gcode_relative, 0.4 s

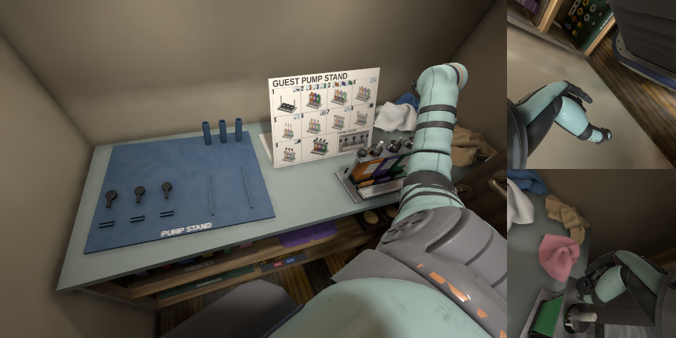R 228 -783 987, 0 0 -100, -61 -79 0, 29, tips 12 18 104, 21 59 105, 6 60 105. L 24 326 527, -48 23 -84, -86 5 50, 39, tips 13 -4 104, 12 -75 105, 6 -36 62. Base. Head -31 46. Camera 110 -44 1391, 52 -36 -77, -52 -85 5

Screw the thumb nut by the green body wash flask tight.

T1 G91 G1 X-0.8 Y1.7 Z0.6 A0.1 B0.2 C49.3 S30.0
T2 G91 G1 X-0.4 Y0.0 Z0.0 A0.0 B0.0 C0.0 S39.2
